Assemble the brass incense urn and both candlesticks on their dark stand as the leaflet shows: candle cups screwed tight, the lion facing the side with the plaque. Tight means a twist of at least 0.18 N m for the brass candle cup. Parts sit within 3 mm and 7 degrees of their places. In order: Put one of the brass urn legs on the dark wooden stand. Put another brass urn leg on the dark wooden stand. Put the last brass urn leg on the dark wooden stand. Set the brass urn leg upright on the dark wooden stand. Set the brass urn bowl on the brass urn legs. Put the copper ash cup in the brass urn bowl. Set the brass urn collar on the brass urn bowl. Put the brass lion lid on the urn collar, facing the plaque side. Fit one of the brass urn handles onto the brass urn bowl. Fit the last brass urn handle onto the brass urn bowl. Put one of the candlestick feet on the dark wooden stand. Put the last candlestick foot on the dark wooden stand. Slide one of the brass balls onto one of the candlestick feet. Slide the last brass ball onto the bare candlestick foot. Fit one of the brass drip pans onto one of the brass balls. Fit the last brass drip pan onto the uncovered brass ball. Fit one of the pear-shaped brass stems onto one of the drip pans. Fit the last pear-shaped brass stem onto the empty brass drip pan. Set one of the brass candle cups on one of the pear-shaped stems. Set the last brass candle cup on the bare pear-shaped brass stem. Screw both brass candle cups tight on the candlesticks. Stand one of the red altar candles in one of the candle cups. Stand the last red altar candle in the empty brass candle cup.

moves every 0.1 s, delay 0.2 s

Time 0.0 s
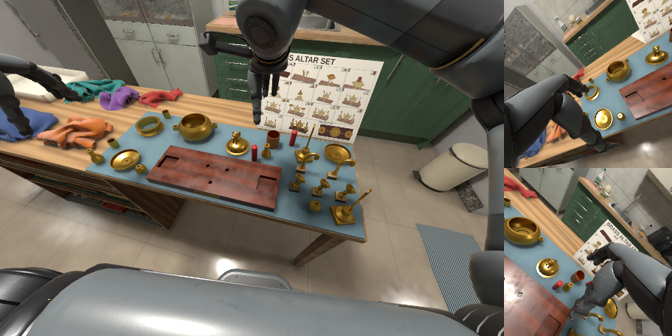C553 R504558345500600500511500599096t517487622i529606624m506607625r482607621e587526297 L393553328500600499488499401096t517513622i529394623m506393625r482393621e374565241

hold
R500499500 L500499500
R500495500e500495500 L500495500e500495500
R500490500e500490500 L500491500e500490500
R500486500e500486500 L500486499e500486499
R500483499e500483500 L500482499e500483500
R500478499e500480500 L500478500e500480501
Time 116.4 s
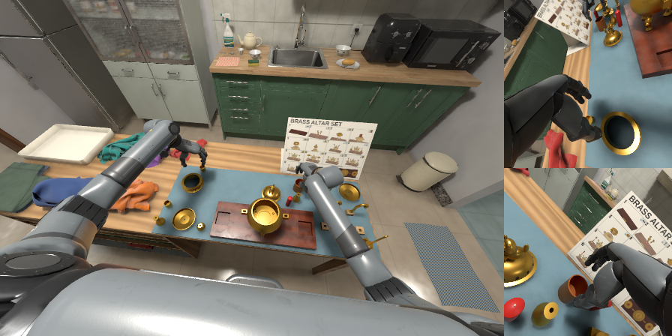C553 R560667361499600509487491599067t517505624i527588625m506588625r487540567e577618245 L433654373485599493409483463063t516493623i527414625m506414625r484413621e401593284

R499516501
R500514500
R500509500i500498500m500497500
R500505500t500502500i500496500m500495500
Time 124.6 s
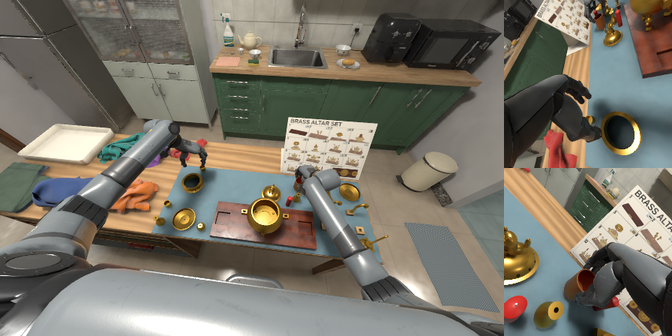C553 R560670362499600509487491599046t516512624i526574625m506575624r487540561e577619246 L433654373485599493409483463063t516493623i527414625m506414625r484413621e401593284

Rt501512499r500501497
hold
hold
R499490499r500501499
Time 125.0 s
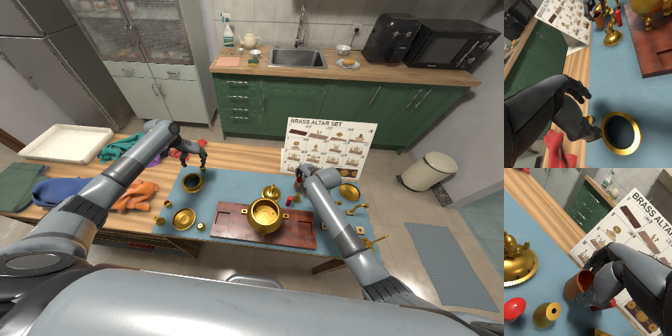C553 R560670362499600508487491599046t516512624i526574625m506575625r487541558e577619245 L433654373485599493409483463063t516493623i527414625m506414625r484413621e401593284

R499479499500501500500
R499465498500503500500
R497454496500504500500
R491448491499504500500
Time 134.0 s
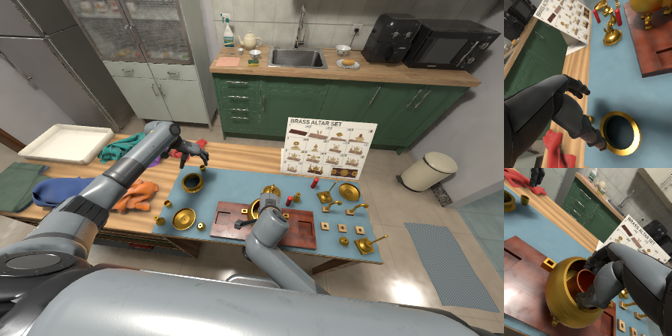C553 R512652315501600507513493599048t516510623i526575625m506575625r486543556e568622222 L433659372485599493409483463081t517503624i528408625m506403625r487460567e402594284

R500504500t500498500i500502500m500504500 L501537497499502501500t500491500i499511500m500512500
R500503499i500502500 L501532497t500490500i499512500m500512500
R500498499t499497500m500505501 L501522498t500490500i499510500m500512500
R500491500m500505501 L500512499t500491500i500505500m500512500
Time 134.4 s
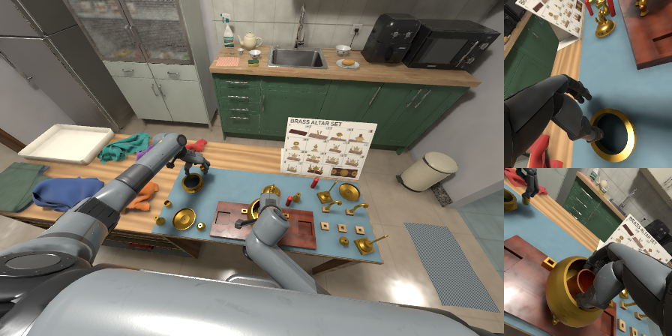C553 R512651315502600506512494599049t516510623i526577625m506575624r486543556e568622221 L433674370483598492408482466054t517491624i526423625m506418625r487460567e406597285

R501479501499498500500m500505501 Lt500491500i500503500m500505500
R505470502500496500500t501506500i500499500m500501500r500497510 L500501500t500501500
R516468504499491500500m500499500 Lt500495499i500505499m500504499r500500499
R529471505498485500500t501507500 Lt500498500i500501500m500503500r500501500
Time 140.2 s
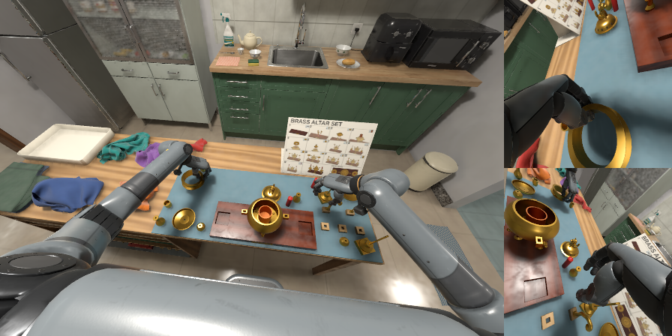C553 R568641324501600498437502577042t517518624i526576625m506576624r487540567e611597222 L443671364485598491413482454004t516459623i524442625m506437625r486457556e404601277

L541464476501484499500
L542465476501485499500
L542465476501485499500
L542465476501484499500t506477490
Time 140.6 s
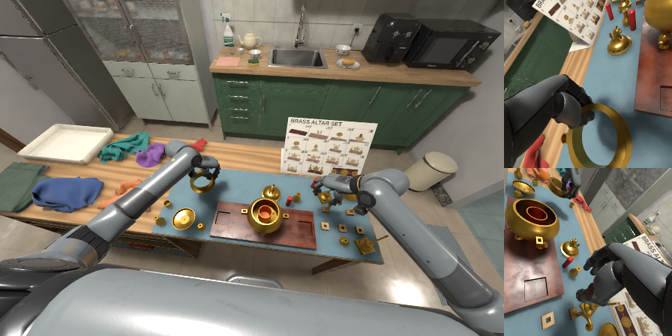C553 R568641324501600498437502577042t517518624i526576625m506576624r487540567e611597222 L458657355488599490425485436004t516459623i524442625m506437625r486457556e403605267

L541465475500484500500
L542466475500484500500
L543468475501484500500
L544471474501485500500
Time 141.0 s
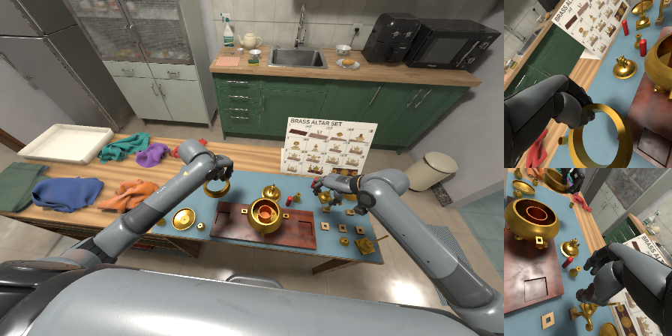C553 R568641324501600498437502577042t517518624i526576625m506576624r487540567e611597222 L479641343493599490444488418003t518460623i525441626m506440623r486457556e409610265

L546479473501485500500t503477490i498520492m500504499
L547488473501484500500
L545502473501485500500
L542514475501486500500
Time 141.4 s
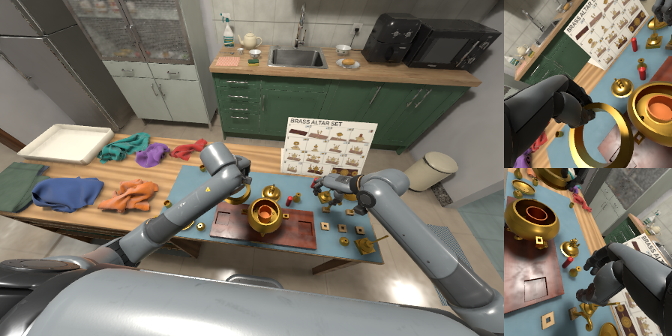C553 R568641324501600498437502577042t517518624i526576625m506576624r487540567e611597222 L496632333496600491463490408000t517459623i525440626m506446621r486457556e423616267

L534521480501488500500
L525522485501491500500
L515517491500494500500
L507510495
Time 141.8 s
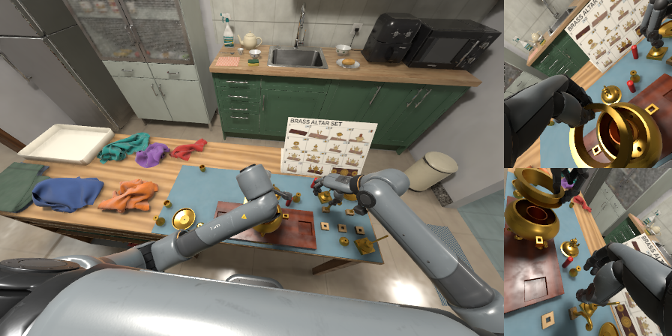C553 R568641324501600498437502577042t517518624i526576625m506576624r487540567e610597222 L512638323497600493482492402000t517459623i525441626m506446622r486457556e434620264

L502505498
L500501499
hold
hold
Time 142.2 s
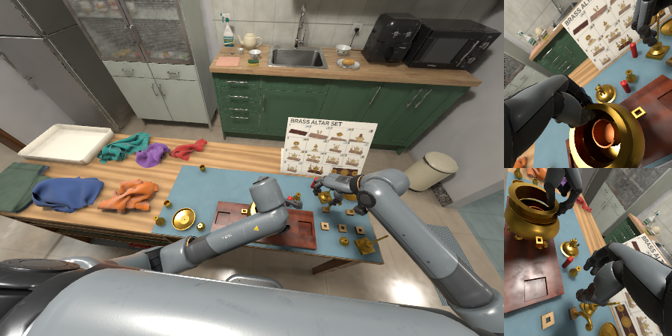C553 R568641324501600498437502577042t517518624i526576625m506576624r487540567e611597222 L515643321498600493486493401000t517459623i525441626m506446622r486457556e436620263

hold
L500499501498499499500
L499500502496499498500
L499501503495500497500
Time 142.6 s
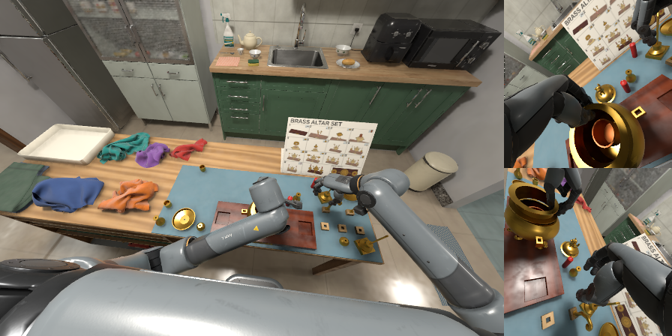C553 R568641324501600498437502577042t517518624i526576625m506576624r487540567e610597222 L515643321498600493486492401000t517459623i525441626m506446622r486457556e436620263

L499502504494500497500
L499502504495500497500
L499502502
L499503500499500500500
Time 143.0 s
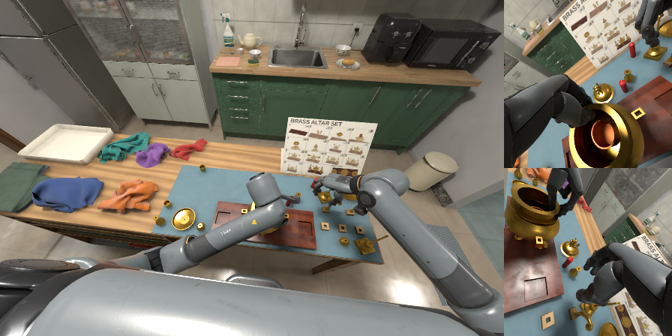C553 R568641324501600498437502577042t517518624i526576625m506576624r487540567e611597222 L515644323502599485486486402000t517459623i525441626m506446622r486457556e436620263

L500503500
L500503500
L500503500
L500502500499500500500
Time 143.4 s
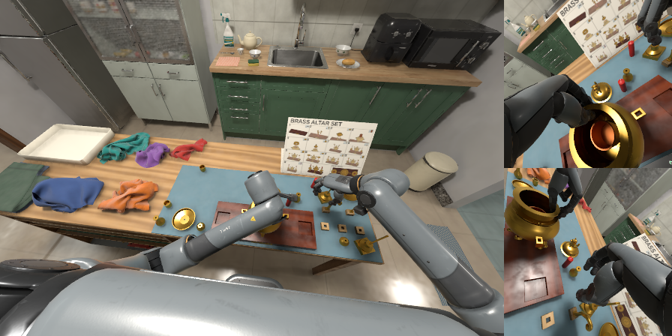C553 R568641324501600498437502577042t517518624i526576625m506576624r487540567e611597222 L515646323503599484486485402000t517459623i525441626m506446622r486457556e436620262

hold
L500499500
hold
hold
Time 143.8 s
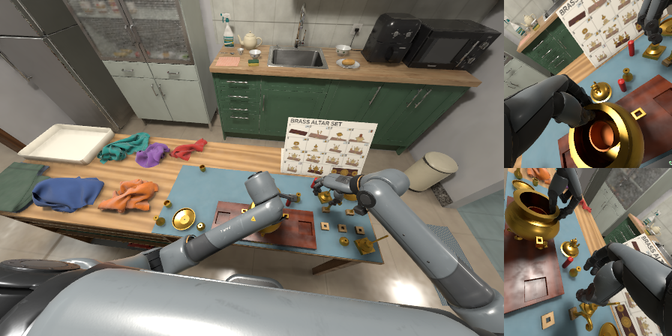C553 R568641324501600498437502577042t517518624i526576625m506576624r487540567e610597222 L515646323503599484486485402000t517459623i525441626m506446622r486457556e436620262

L500499499500500500500
hold
hold
L499500500t502486495i499513496m500502499
Lt500498499i500502499m500501500
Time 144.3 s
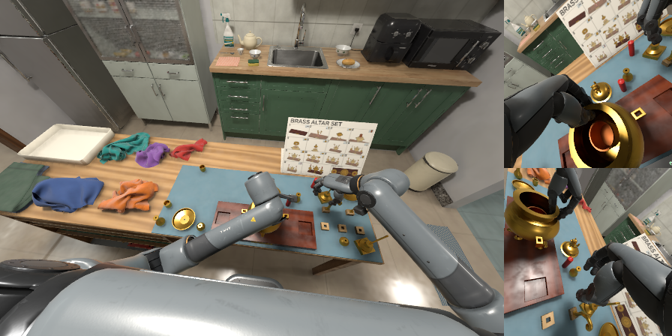C553 R568641324501600498437502577042t517518624i526576625m506576624r487540567e610597222 L515646323503599485486485402000t517460623i525441626m506445622r486457556e436620262

Lt500501500i500499500m500499500
Lt500501500i500498500m500498500
Lt500501500i500497500m500498500
Lt500502500i500496500m500497500
Lt500510499i501493499m500492501r500501503
Lt500514500i501490499m500485502r500502506
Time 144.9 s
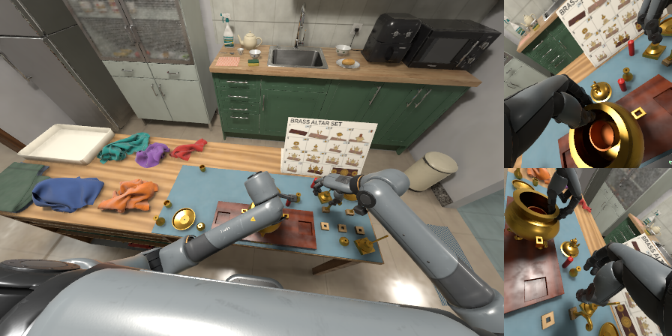C553 R568641324501600498437502577042t517518624i526576625m506576624r487540567e611597222 L515646323503599484486485402004t517462624i525439626m506443622r486457556e436620262

Lt500516500i501489499m500483502r500503507
R499500501 L500499500i501493500m500489502r500502506
R494502504500497500500 L500495500m500497501r500501505
R486505508500493500500 L500489500r500500503
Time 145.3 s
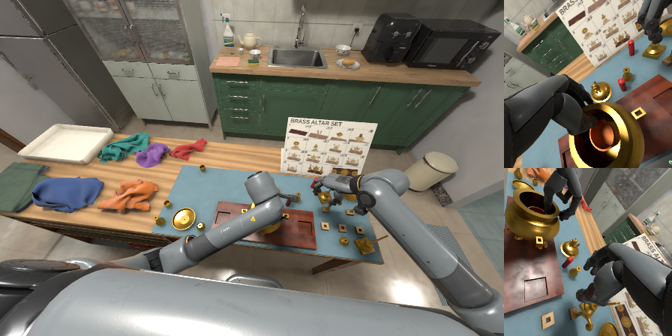C553 R568641324501600498437502577042t517518624i526576625m506576624r487540567e610598222 L515646323503599484486484402033t517477623i526427625m506427624r487460562e436620262

R476509515500489500500 L500481500500501500500
R467512521500485500500 L497473501500502500500t500502500i500499500m500499500
R461514524501482500500 L488470503501506500500t500508500i501493500m500493500
R459514525501480500500 L478472505502511500500
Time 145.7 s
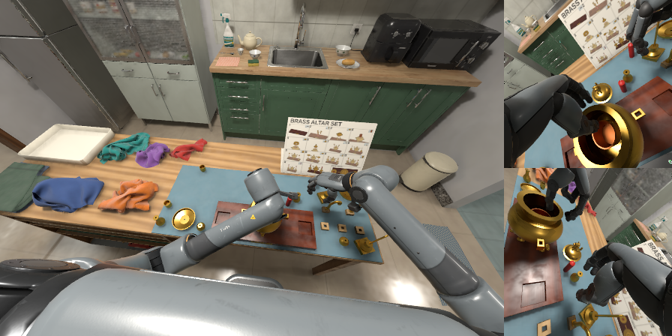C553 R560644329501600498427502569042t517518624i526576625m506576624r487540567e609600234 L515640323503599484485485402038t517480623i526426625m506426625r487460566e437620264

R458514525500480501500 L464480508503515500500
R459514525501481501500 L454491510503517500500t500502500
R460515524501481500500 L448502511504518500500
R462516523501482500500 L446508511504518500500
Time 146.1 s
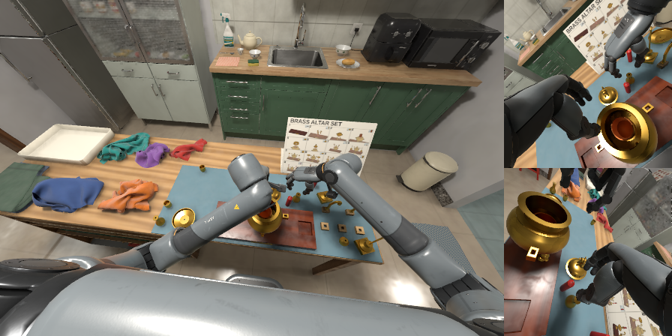C553 R541652341501600499409501541042t517518624i526576625m506576624r487540567e601603254 L500630327500599488464489407052t517487623i527419625m506419625r487460566e425618263

R468516519501485501500 L446511511503518500500
R475516515501488501500 L447512512503518499500
R485512509500493500500 L449512512504518499500
R493508504500497500500 L450511511503517499500
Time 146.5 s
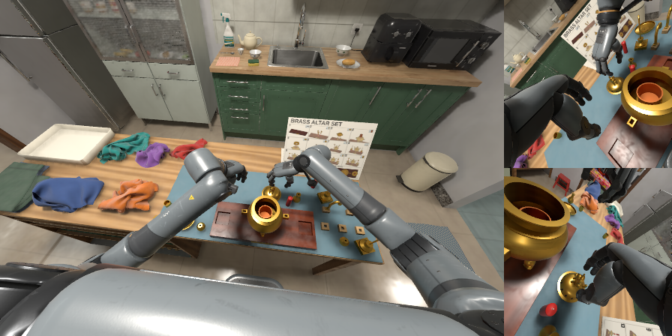C553 R528658349501600500402501520042t517518624i526576625m506576624r487540567e590603269 L480634331498600493443493418052t517488623i527419625m506419625r487460566e405610254

R498504501 L456509509503515499500
L464508508503512499500
L476506505501508499500
L486503503500504499500
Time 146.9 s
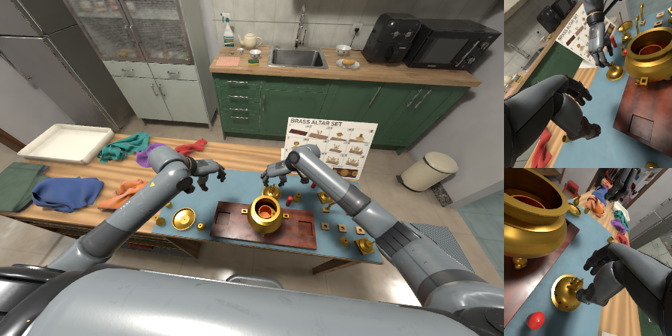C553 R524661351501600500401501515042t517518624i526576625m506576624r487540567e587603272 L458639337499600500423499436052t517488623i527419625m506419625r487460566e393601248

L495501502500502500500
L499500500
hold
hold
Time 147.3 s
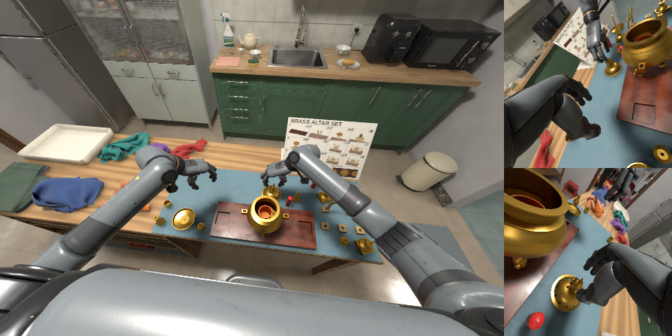C553 R524661351501600500401501516042t517518624i526576625m506576624r487540567e587603272 L454640338500600500421500439052t517488623i527419625m506419625r487460566e391599248

L500500500
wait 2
R499503500
R499507500
R499511500
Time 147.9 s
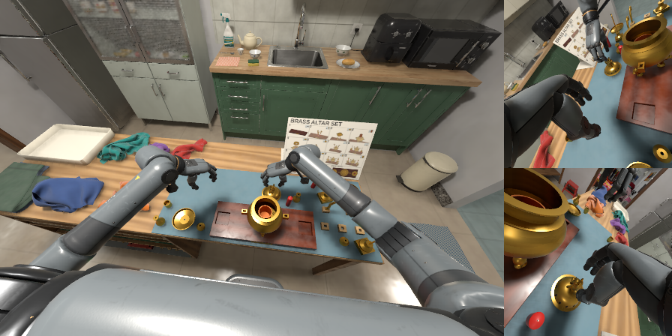C553 R524662351501600500401501516042t517518624i526576625m506576624r487540567e587603272 L454640338500600499421499439052t517488623i527419625m506419625r487460566e391599248

R499514500501499500500
R499516500
R500515500
R500511500
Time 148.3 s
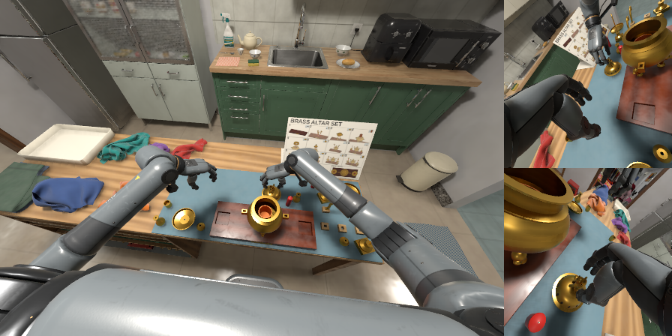C553 R524668351501600501401501515042t517518624i526576625m506576624r487540567e585604272 L454640338500600499421499439052t517488623i527419625m506419625r487460566e391599248

R500507500t500504500i500497500m500498500
R500504500t500506500i499495500m500495500
R500501500500501500500i499495500
Rt500505500i499494500m500495500
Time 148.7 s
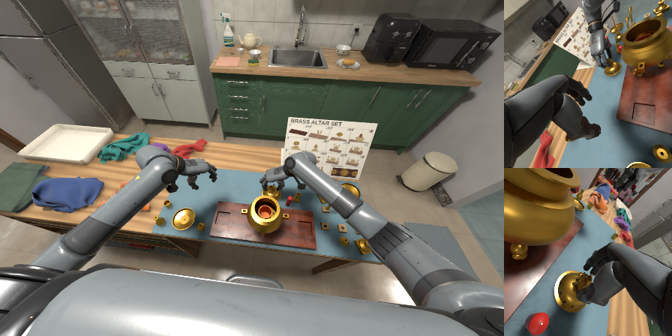C553 R524671352501600501401501515035t517522624i526573625m506573624r487540567e583604272 L454640338500600499421499439052t517488623i527419625m506419625r487460566e391599248

R500500500500500500500t500504500i499494500m500495500
Rt500505500i499494500m500495500
Rt500505500i499494500m500495500
Rt500500499i499494500m500495500
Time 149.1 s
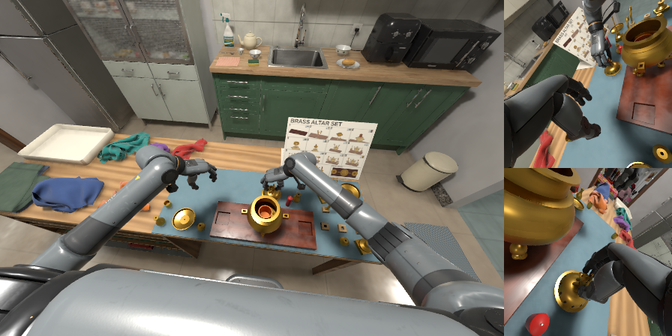C553 R524671352501600501401501515024t517526624i525565625m506567624r487540567e583605272 L454640338500600499421499439052t517488623i527419625m506419625r487460566e391599248

Ri499494499m500495500
Ri500499499m500495500
Rm500495500
R501499499t500501500i500499500m500500499
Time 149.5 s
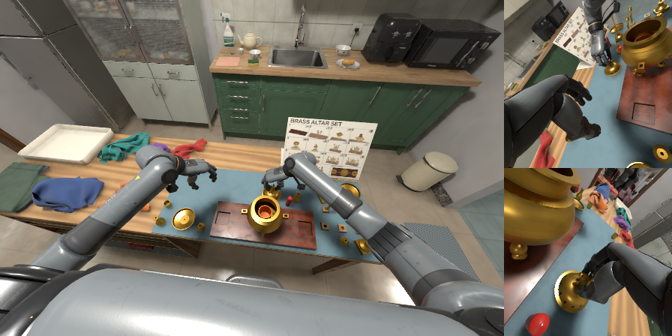C553 R524671352501600501401501515021t517525623i525562625m506562625r487540567e583605272 L454640338500600499421499439052t517488623i527419625m506419625r487460566e391599248

Rt501509499i499494499m500497499r500500499
R501497500t501516497i499491498m500494497r500500497
R500495500t501515496i499491497m500493497
R500490500t501516496i499490497m500493497r500500497
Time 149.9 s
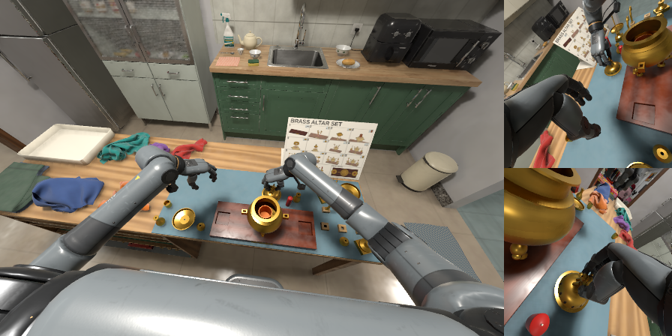C553 R524671351501600500401501515018t517527623i525562625m506561625r487540565e584605272 L454640338500600499421499439052t517488623i527419625m506419625r487460566e391599248

R500485500t502517495i499489496m500492496r500500497
R499485500t502518494i499488496m500492496r500500497
R499487500t503519494r500500497
R500492500t503518494r500500497
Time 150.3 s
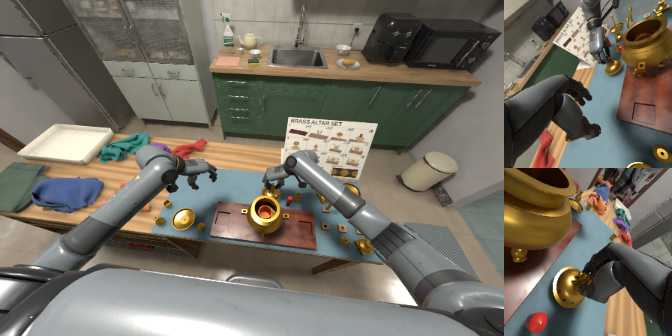C553 R524667351501600501401501515014t516529623i525561625m506559623r487540562e585604271 L454640338500600499421499439052t517488623i527419625m506419625r487460566e391599248

R500496500
Ri499487495r500501498
hold
hold
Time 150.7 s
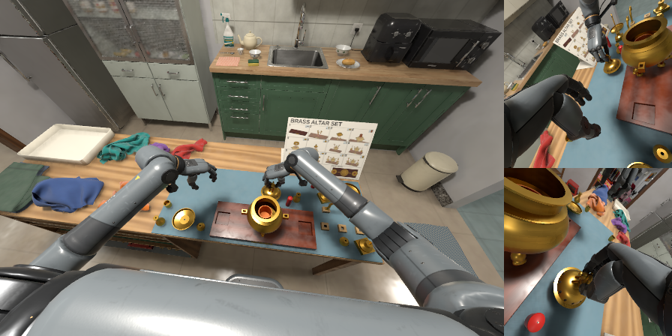C553 R524665351501600501401501515014t517529623i525561625m506559623r487541558e586603271 L454640338500600499421499439052t517488623i527419625m506419625r487460566e391599248

R500490498500499500500m500494498r500501499
R499479496501497500500
R498464494501496499500
R497451491501495499500
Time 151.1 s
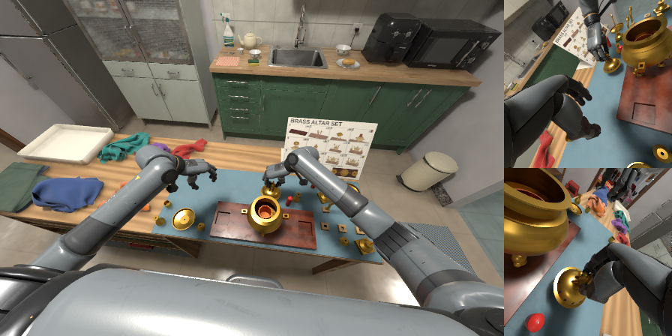C553 R524661351501600501401501513014t517529623i525561625m506559623r487542557e587603271 L454640338500600499421499439052t517488623i527419625m506419625r487460566e391599248

R497443490502493499500
R496442488502493499500
R495442485502493499500
R494445480501493499500
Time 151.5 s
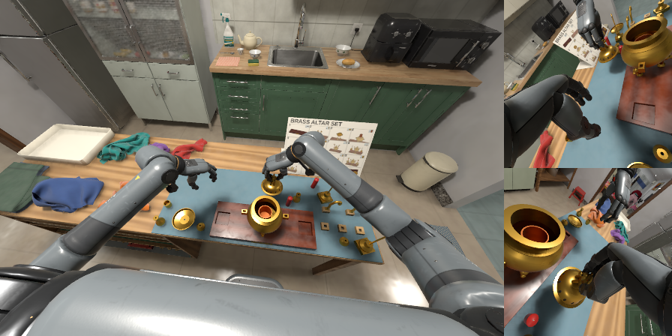C553 R522635346503600505400502503014t517529623i525561625m506558623r487542557e593598272 L454640338500600499421499439052t517488623i527419625m506419625r487460566e391599248

R492454470501493499500
R489466460501493499500
R487481452502493499500
R486495449502493499500e506509481
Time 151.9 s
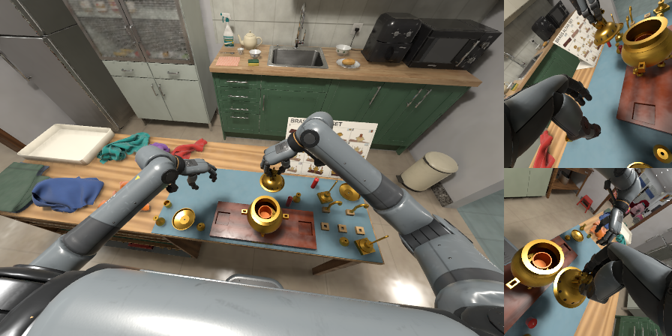C553 R519619334503600508400504494014t517529623i525561625m506558623r487542557e598594271 L454640338500600499421499439052t517488623i527419625m506419625r487460566e391599248

R487506455501494499500
R489510465501496499500
R493510477500497500500
R496507488
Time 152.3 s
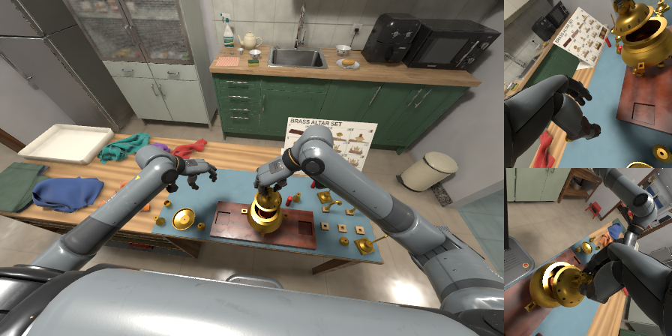C553 R513621316505599512401506485014t517530623i525561625m506558624r487542557e600598264 L454640338500600499421499439052t517488623i527419625m506419625r487460566e391599248

hold
hold
R500499499
hold
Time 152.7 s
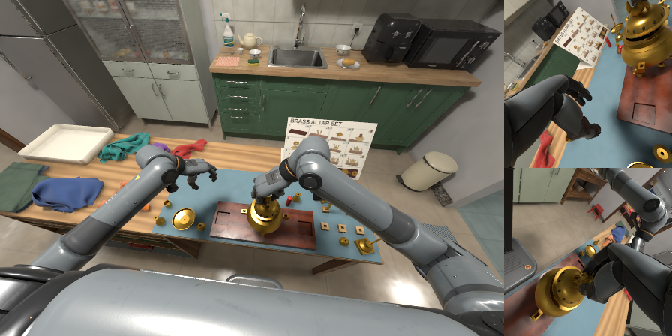C553 R512623312504599511401506484014t517530623i525561625m506558624r487542557e600599262 L454640338500600499421499439052t517488623i527419625m506419625r487460566e391599248

hold
hold
R500499500500502500500
R500501501500506500500
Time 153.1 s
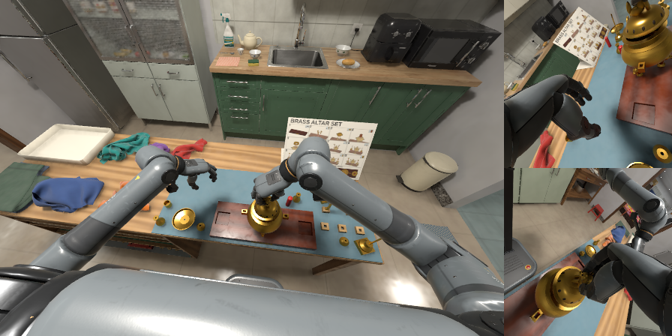C553 R512623312504599511401506484014t517530623i525561625m506558624r487542557e601599261 L454640338500600499421499439052t517488623i527419625m506419625r487460566e391599248

R500502502500508500500
R500503502500507500500
R500503501501505500500
R500504500
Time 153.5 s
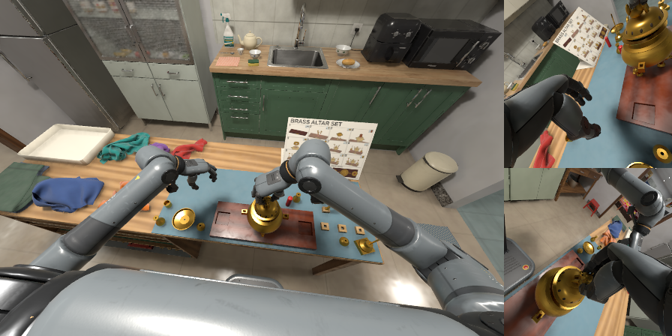C553 R512625313505599511400506494014t517530623i525561625m506558624r487542557e600600260 L454640338500600499421499439052t517488623i527419625m506419625r487460566e391599248

R500504499
R500504499
R500502499
R500500500
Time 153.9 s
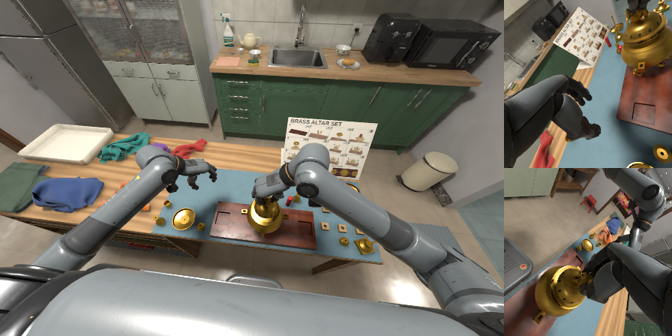C553 R512627313505599511400506496014t517530623i525561625m506558623r487542557e601601258 L454640338500600499421499439052t517488623i527419625m506419625r487460566e391599248

Rm500496498r500501499
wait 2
R500500500t501509498i499493498m500498499
Rt500499500i500499500m500499500r500499501
Ri500501500m500501500
Rt500499500i500502500m500502500
Rt500499500i500502500m500503500
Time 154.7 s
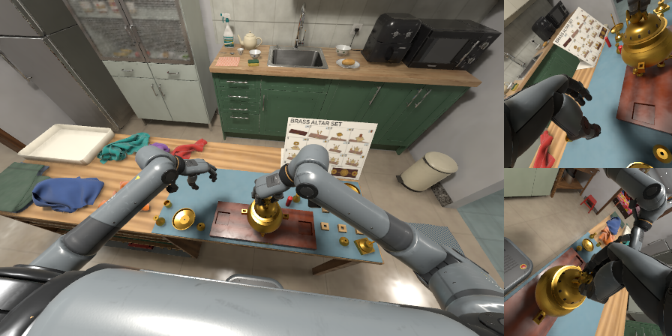C553 R513627313505599511400506496017t517527623i525563625m506559623r487542557e601601258 L454640338500600499421499439052t517488623i527419625m506419625r487460566e391599248

R500499499t500498500i500502500m500503500
R500495499t500491500i501510499m500513500r500499503
R500490500t500489500i501513499m500513500r500499505
R501481500499502500500t500492501i501510500m500512501r500499505
R504473501499505500500t500502500i500500501m500501501r500499507
